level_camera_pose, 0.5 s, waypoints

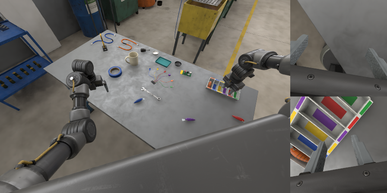R 569 649 479, 22 97 9, 36 0 -93, 48. L -303 607 430, 0 100 0, 97 0 26, 110. Base. Camera 723, 0 84 55, 100 0 0
R642662370522597509536500407048 L424652358500600500597500526110 B500500500

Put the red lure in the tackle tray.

R653662339509600497474500403048
